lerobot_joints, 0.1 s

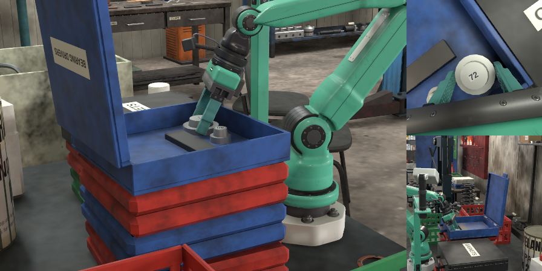R joints 20 -44 145 53 0, 207 -75 249, 41 -15 -90, -34 -94 0, 71. Camera 752 1006 601, -43 -85 -30, -89 46 -2
{"j1.pos": 20.0, "j2.pos": -43.8, "j3.pos": 145.2, "j4.pos": 52.7, "j5.pos": 0.0, "grip.pos": 64}

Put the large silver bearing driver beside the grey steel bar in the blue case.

{"j1.pos": 19.6, "j2.pos": -43.8, "j3.pos": 143.9, "j4.pos": 54.0, "j5.pos": 0.3, "grip.pos": 55}
